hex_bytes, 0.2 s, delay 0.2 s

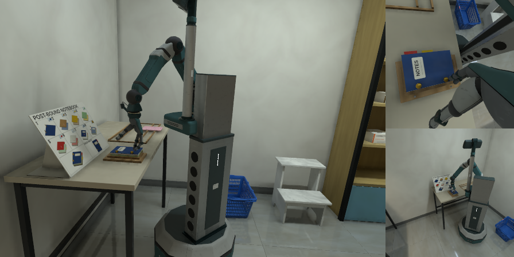R -314 375 1108, -49 80 -34, 65 60 46, 94, tips 16 -8 124, 21 101 126, 4 101 125. Base. Camera 477, 1 25 97, 100 -6 0

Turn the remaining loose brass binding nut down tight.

8607D084380182482F043800800800800800800800800800800800800
